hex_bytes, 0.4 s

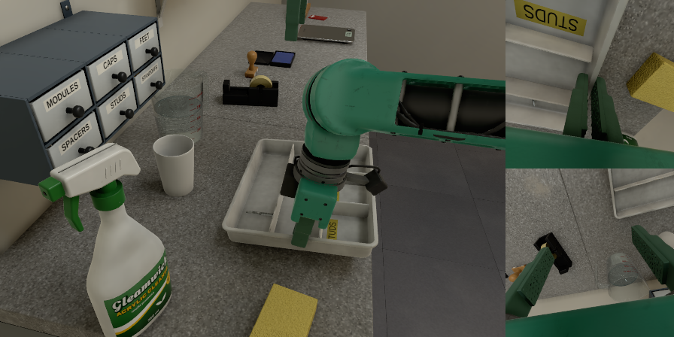R 89 218 764, 0 100 0, -23 0 -97, 104. L 79 436 395, -12 99 -2, -21 -4 -98, 7. Camera 1351, 1 60 80, 100 -2 0

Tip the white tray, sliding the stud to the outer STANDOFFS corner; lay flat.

8008008008008008000007B175952E690B3E772FEF
